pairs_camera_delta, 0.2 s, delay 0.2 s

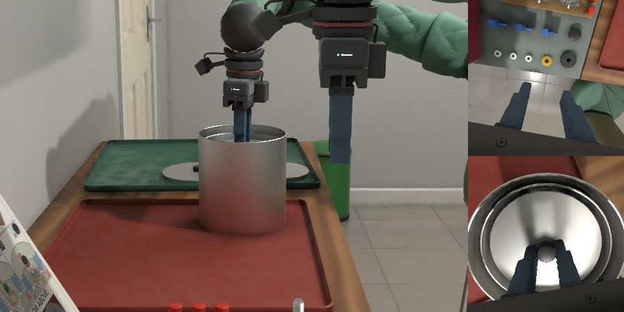R 15 -28 1449, -2 96 26, 27 -25 93, 23. L 115 -10 849, 0 97 24, 9 -24 97, 38. Base. Camera 479, 0 -97 -24

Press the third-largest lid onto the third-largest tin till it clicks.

R: position x=+0 y=-1 z=+0 rotation rx=+0.1 ry=+0.0 rz=+0.0 grip=+15 | L: position x=+0 y=+0 z=+0 | base forward=+0 left=+0 turn_left=+0.0
